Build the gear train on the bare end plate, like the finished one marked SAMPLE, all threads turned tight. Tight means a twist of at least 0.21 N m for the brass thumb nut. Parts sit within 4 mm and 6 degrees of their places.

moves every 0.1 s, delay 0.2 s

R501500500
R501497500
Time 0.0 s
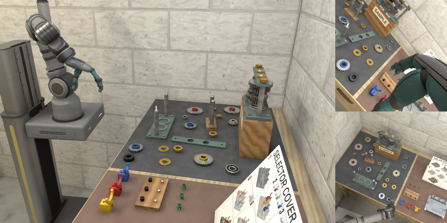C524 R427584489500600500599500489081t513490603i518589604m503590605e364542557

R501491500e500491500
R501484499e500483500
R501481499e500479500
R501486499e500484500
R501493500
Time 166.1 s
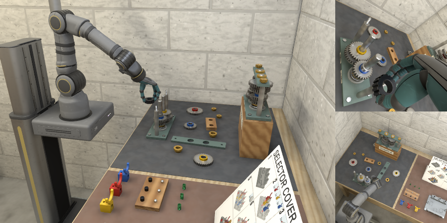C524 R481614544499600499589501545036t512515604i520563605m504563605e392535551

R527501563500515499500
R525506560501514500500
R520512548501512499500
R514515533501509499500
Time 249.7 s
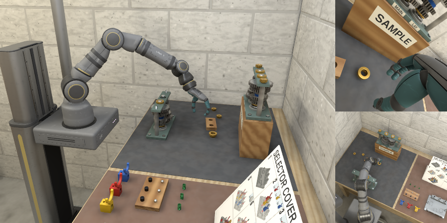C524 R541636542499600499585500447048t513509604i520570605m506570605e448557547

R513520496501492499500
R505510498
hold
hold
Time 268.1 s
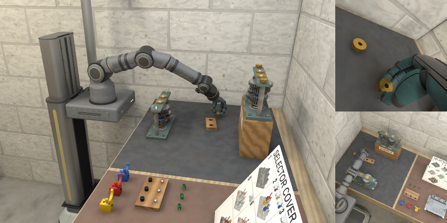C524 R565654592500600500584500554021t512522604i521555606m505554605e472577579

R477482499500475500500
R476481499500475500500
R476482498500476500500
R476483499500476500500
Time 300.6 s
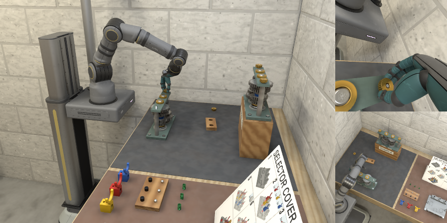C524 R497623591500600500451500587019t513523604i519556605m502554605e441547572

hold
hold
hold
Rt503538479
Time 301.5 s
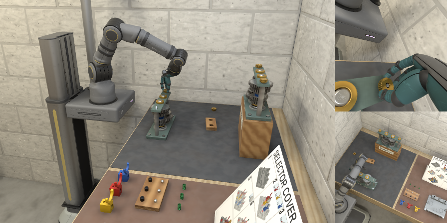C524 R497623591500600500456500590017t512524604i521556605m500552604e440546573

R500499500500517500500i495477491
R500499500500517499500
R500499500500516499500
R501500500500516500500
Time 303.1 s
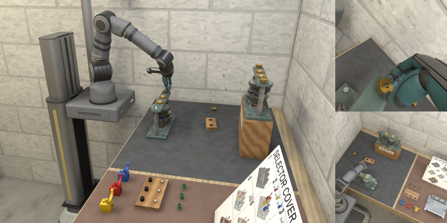C524 R498623591500600501521500598014t504526603i517555605m503550604e429539581

R499499499500500500500
hold
Rt513535481i496476489m499488494
hold
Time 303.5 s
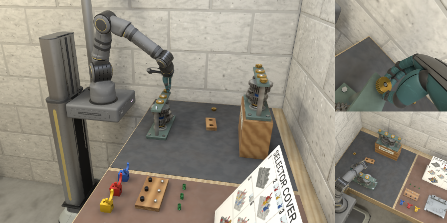C524 R499623591500600501522499597014t506526603i521555605m506550604e429539581

Rt514535480
hold
R499499499500500500500
hold
Rt514536480i494475488
R498499500
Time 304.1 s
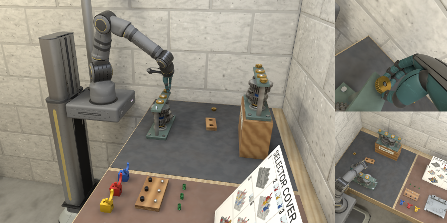C524 R499623591500600501523499597014t508526603i522555605m507550604e429539581

R499499500500500500500
hold
Rt515536479
hold
hold
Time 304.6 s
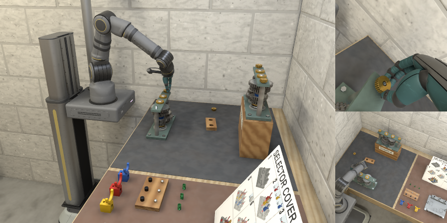C524 R499623591500600501523499597014t509526603i521555605m507550604e429539581

R500500500
hold
Rt515536479i496474488m498491496
R497499501i496473487m499497499
Rm500502502
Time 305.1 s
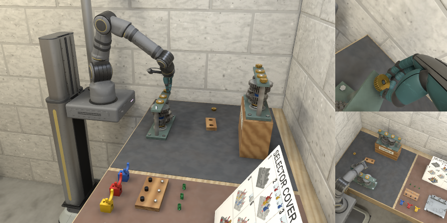C524 R500623590500600501523499597010t512527603i520556605m505542600e430539581

Rt510528487i498479492
Rt503510497i499493498m500501500
Rt499499500i501500500m500499498
Rt499498500i501501500m500500499
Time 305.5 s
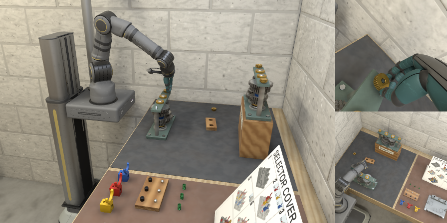C524 R500623590501600501524499597010t513527603i519556605m505543602e430539581

Rt500498500i501502500
Rt501499500i500502500m500503500
Rt501495500i500506500m500509502
Rt502489500i500509500m500521503
Rt502488501i500507500m500525504
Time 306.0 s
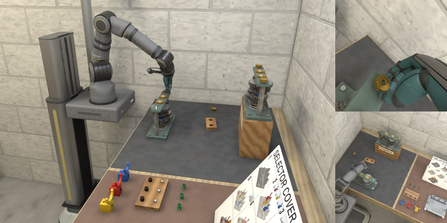C524 R499623590500600501524499597015t511523604i519559605m505543600e429539581

Rt501494501i500502500m500522503
Ri500498500m500506502
Rt500502500m500498501
hold
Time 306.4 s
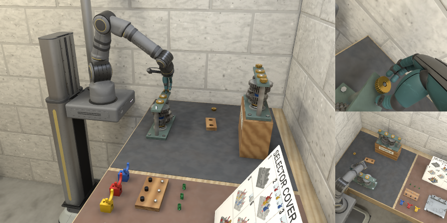C524 R499623591500600501523499597042t513513604i519566605m505569605e429539581

Rt500501500
hold
hold
R495499500500499500500m500499500
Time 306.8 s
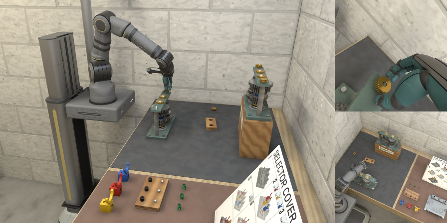C524 R499623591500600501523499597037t513515605i519564605m505565605e429539581

R490499500t500509499i500495500m500495499
R490499500499498500500t500502500i501498500m500498500
Rt500505500i501495500m500495500
Rt500503500i500494500m500496500
R500500500500500501500m500495500
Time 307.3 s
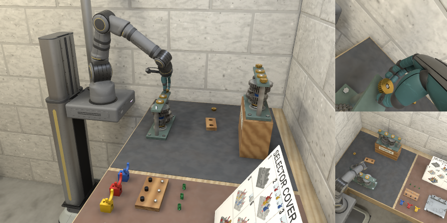C524 R496623591500600500522500598030t513519604i520561606m505562605e428538583

Rt500504500i500494500m500495500
Rt500504500i500494500m501500500
Rt500499500i500494500
Rt500507499i499496499m500495499
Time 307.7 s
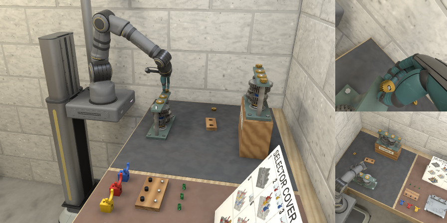C524 R496623591500600500521500598023t513521605i520555606m505558606e428538583

Rt502522493i498490496m499487496
Rt503531488i498486494m499483494
Ri498486494m499485493
Rt503531486i498485494m499483492
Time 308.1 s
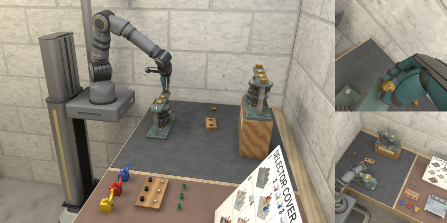C524 R496623591499600500521500598018t514524604i520551605m505557606e428538583

Rt503534483i497484493m499481491
Rt504537481i496483493m500479490
Rt504538479i496483492m500478489
hold
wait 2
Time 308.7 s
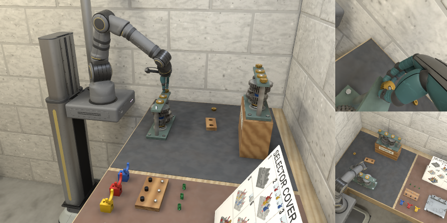C524 R495623591499600500521500598016t514525604i520549604m510556605e428538583

R502499499500504500500i495487494m494478489
R502499499500511500500
R502499499500517499500
R502500499500500500500t501532481i496487494m501477489
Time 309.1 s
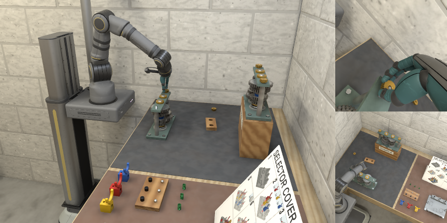C524 R495623592499600500525500597006t518531602i520543602m503557605e427538584

Rt499520487m503479490
Ri496484493
Rt498520487i494483492m498480490
Ri493482492
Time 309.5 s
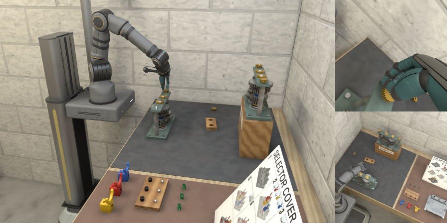C524 R495623593499600501525500597000t521543598i523546604m506551604e427537585

R501500495500500500500t498520487i495480491
Rt498520486i496479490m497480489
R501497494t498521486m497480489
R501494494499500499500t499521486i494480490
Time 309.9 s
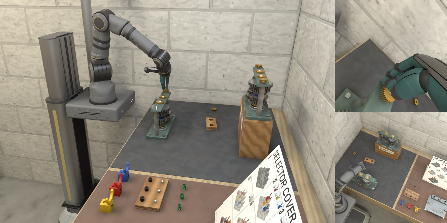C524 R495623593499600501524500597000t520544598i521547605m507550604e427538584

R501489494499501498500t498515491i496483492m498485492
R500485493t495494502i499499499m499499498
R500486494t494473506i500513500m499512500
Rt496469506i501514500m498516500
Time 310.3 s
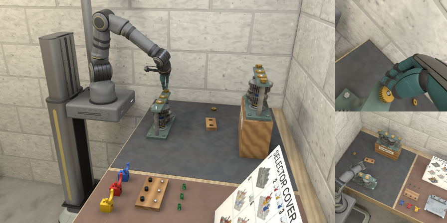C524 R495621593500600500524500597000t517544599i520548605m508550605e426537586

R500497499500500500500i500517500m499516501
Rt499486501m499508500
hold
hold
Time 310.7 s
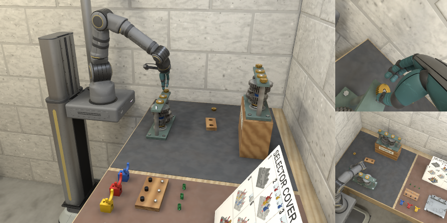C524 R495619591500600500525500597038t513515605i520564605m506566605e425537587

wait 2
R501500499
R503500498
R506501498
R507501498
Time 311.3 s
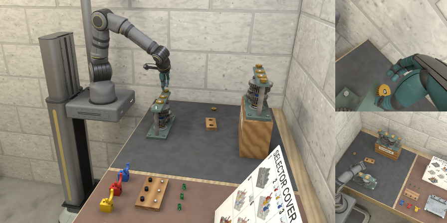C524 R495619591500600500524500597041t513513605i520566605m505566605e426537587

R507502498
R504504498
R502506499
R501507499
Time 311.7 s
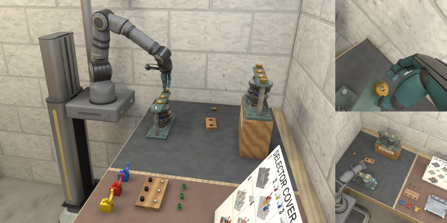C524 R497620591500600500525500597041t513513605i520566605m505566605e427537585

R500507500
R500507500
R500506500
hold
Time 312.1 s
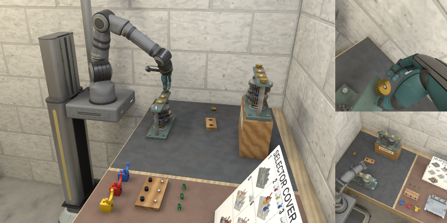C524 R497622591500600500525500597041t513513605i520566605m505566605e428538584

hold
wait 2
R501500499500500501500t500505500i500495500m500496500
Rt500507500
Rm500496500
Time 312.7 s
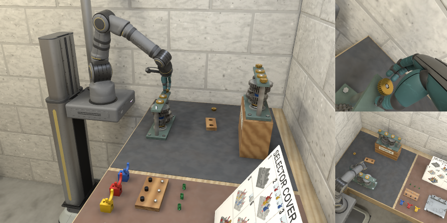C524 R497623591500600500525500597041t513513605i520566605m505566605e428538583

Rt500505500i500495500m500496500
Rt500505500i500496500m500496500
Ri500495500m500496500
Rt500500499i500495500m500496500
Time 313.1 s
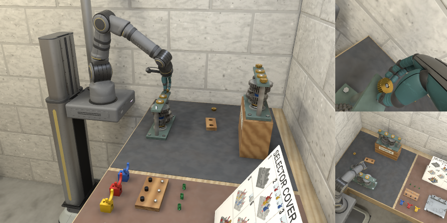C524 R497623591499600500524500597028t513520605i520560605m505561605e428538583

Ri501500500m500496500
Rt500499500i500501500m500496501
Rm500496500
Rt501513497i499492498m500495498
Rt502524492i498486496m500490495
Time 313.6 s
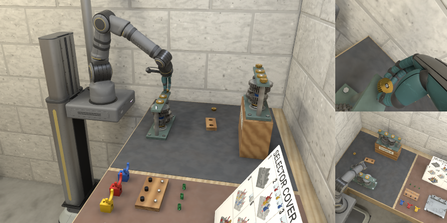C524 R497623591499600500525500597026t513519605i520559605m505556606e428538583

Rt502519494i499489497m500492496
Rt502522493i498489497m500491496
Rt503525491i498486496m499489495
Rt503527489m499488494
Rt504528489i498484495m499486494
hold
Ri498483495
hold
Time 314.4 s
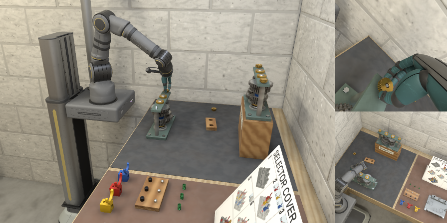C524 R497623591499600500524500597020t512523604i521555605m504554604e428538583

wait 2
R500500499500504500500
R499500499500511500500
R499500499500516500500
R499500499500519500500t505531487i496483494
R500499499500519500500t507534484i496481493m501485493
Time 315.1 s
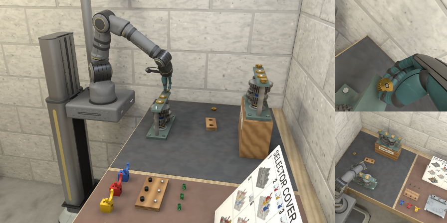C524 R497623591499600500531500595019t511523604i521555605m504554604e427537585

R500499499500518500500t509537481i496480492m501483492
R500500499500518500500t511538480i496479491m500481491
R500500499500517500500
R500499499499517500500t513538480
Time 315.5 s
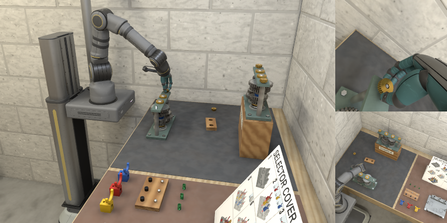C524 R497623591499600500550500587019t508523604i521554605m507555605e424536590

R500500499499516500500
R500500498499516500500
R500499498500516500500t516539479
R500500498500513500500
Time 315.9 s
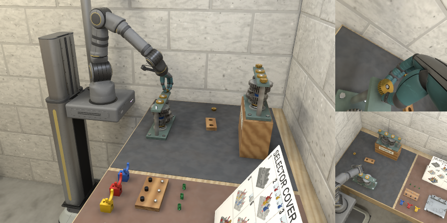C524 R497623591499600500565501576019t505523604i516555605m506555605e421535596

hold
hold
R499499499500502500500t517538479i501478491m498481490
hold
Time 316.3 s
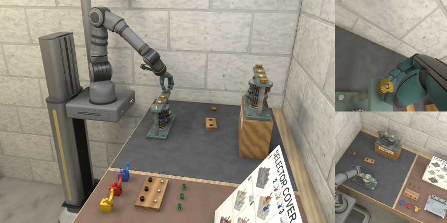C524 R497623591499600500574500567019t506524603i516555605m506554605e420535599

hold
R498499501500501500500i498476490m502486493
R498499502500506500500t515537479m502489494
R498499502500512500500
